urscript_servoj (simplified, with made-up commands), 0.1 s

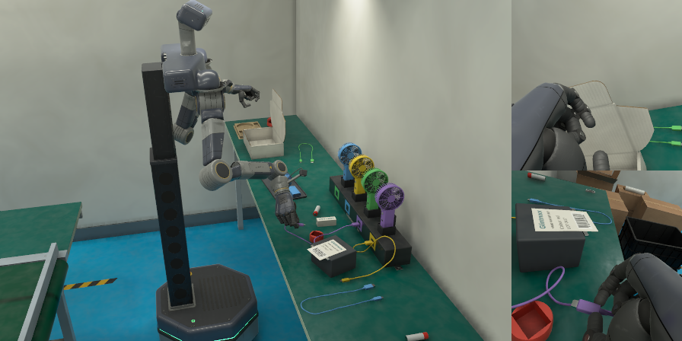R joints 91 47 -123 96 -4 -94 149, 355 -453 65, 33 -24 -91, -33 -93 13, 2, tips 17 34 106, 18 57 108, 7 45 63, -10 43 56, -22 42 51. L joints -27 -20 81 137 54 -75 -4, 351 349 305, 44 -16 -88, -86 -34 -37, 17, tips 17 -25 106, 17 -70 108, 6 -44 74, -10 -40 66, -22 -39 59. Torso joints 692. Base. Camera -78 -1961 1051, 16 89 -43, 98 -20 -4
right: servoj([1.5880, 0.8227, -2.1428, 1.6814, -0.0692, -1.6364, 2.6054])
right: rq_move(250)
right: set_thumb([0.017, 0.034, 0.106])
right: set_index([0.018, 0.057, 0.108])
right: set_middle([0.007, 0.045, 0.063])
right: set_ring([-0.010, 0.043, 0.056])
right: set_little([-0.022, 0.042, 0.051])
left: servoj([-0.4740, -0.3557, 1.4153, 2.3966, 0.9403, -1.3063, -0.0619])
left: rq_move(210)
left: set_thumb([0.017, -0.025, 0.106])
left: set_index([0.017, -0.070, 0.108])
left: set_middle([0.006, -0.044, 0.074])
left: set_ring([-0.010, -0.040, 0.066])
left: set_little([-0.022, -0.039, 0.059])
set_torso([0.692])
set_base([0.000, 0.000, 0.0000])

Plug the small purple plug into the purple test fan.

right: servoj([1.5944, 0.8403, -2.1084, 1.7083, -0.0455, -1.6364, 2.5751])
right: rq_move(255)
right: set_thumb([0.018, 0.040, 0.104])
right: set_index([0.019, 0.050, 0.104])
right: set_middle([0.007, 0.045, 0.062])
left: rq_move(209)
left: set_thumb([0.016, -0.024, 0.106])
left: set_ring([-0.010, -0.040, 0.065])
left: set_little([-0.021, -0.039, 0.059])
